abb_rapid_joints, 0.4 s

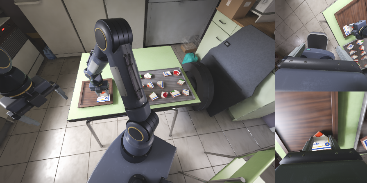R joints 3 30 -14 108 -19 38 56, 427 -310 39, 0 0 -100, -83 -56 0, 53. L joints -48 30 0 77 -13 88 51, 373 -58 318, 0 0 -100, 0 -100 0, 110. Torso joints 444. Base. Head -60 55. Camera 8 -63 686, 28 -49 -82, -87 -49 0
T_ROB_R: MoveAbsJ [3.0,30.2,-14.4,108.2,-19.4,38.5,55.5], vmax, fine, tool0;
T_ROB_R: g_MoveTo 52.8;
T_ROB_L: MoveAbsJ [-48.3,30.1,0.0,77.3,-13.2,87.9,50.5], vmax, fine, tool0;
T_ROB_L: g_MoveTo 110.0;
Set_torso [444.0];
Set_base [0.0,0.0,0.0];
Set_head [-60.3,55.4];

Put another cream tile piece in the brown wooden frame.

T_ROB_R: MoveAbsJ [2.8,30.2,-14.6,108.3,-19.5,38.3,56.0], vmax, fine, tool0;
T_ROB_R: g_MoveTo 67.8;
